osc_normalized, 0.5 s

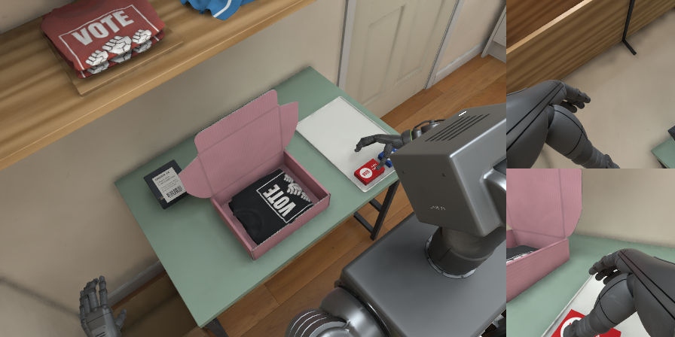R 433 -325 886, 7 69 -72, 97 11 20, 73, tips 13 -4 104, 18 82 105, 3 82 105, -11 83 102, -23 82 89. L 443 485 1072, 79 -25 -56, -57 4 -82, 81, tips 13 11 103, 18 -89 104, 3 -90 105, -11 -90 102, -24 -88 86. Base. Camera 26 291 1875, 51 -26 -82, -58 -81 -11

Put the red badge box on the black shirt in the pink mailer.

[-0.031, -0.069, -0.025, 0.033, 0.067, -0.096, -0.83, 0.000, 0.000, 0.000, 0.000, 0.000, 0.000, 0.000, 0.000, 0.000, 0.000, 0.000, 0.000, 0.000, 0.000, 0.000, 0.000, 0.000, 0.000, 0.000, 0.000, 0.000, -1.00, 0.000, 0.000, 0.000, 0.000, 0.000, 0.000, 0.000, 0.000, 0.000, 0.000, 0.000, 0.000, 0.000, 0.000, 0.000, 0.000, 0.000, 0.000]
